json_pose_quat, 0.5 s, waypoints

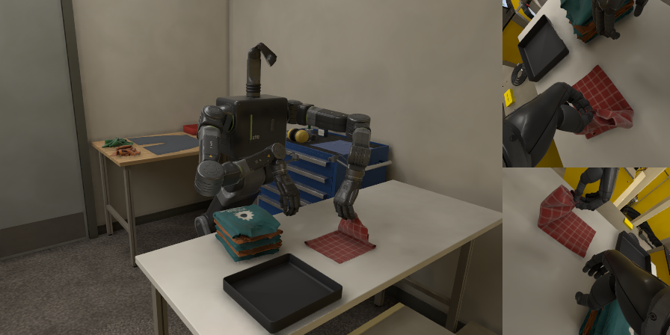R 322 -67 907, -14 0 -99, 99 -1 -14, 43, tips 15 18 124, 21 76 125, 4 76 125, -13 76 122, -28 78 109. L 508 58 922, 0 41 -91, 0 91 41, 0, tips 17 -43 122, 21 -57 125, 4 -56 124, -13 -52 122, -28 -54 109. Base. Camera 1322 -999 1482, -77 57 -29, 60 80 2
{"right": {"position": [0.322, -0.067, 0.907], "rotation": [0.051, -0.708, -0.703, 0.050], "gripper": 0.043, "thumb": [0.015, 0.018, 0.124], "index": [0.021, 0.076, 0.125], "middle": [0.004, 0.076, 0.125], "ring": [-0.013, 0.076, 0.122], "little": [-0.028, 0.078, 0.109]}, "left": {"position": [0.508, 0.058, 0.922], "rotation": [0.000, 0.000, -0.978, -0.207], "gripper": 0.000, "thumb": [0.017, -0.043, 0.122], "index": [0.021, -0.057, 0.125], "middle": [0.004, -0.056, 0.124], "ring": [-0.013, -0.052, 0.122], "little": [-0.028, -0.054, 0.109]}, "base": [0.000, 0.000, 0.000]}

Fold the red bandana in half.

{"right": {"thumb": [0.015, 0.017, 0.124], "ring": [-0.013, 0.075, 0.122], "little": [-0.028, 0.077, 0.109]}, "left": {"position": [0.508, 0.015, 0.895], "rotation": [0.000, -0.002, -0.971, -0.240], "thumb": [0.018, -0.056, 0.117], "index": [0.020, -0.048, 0.122], "middle": [0.004, -0.053, 0.123]}}
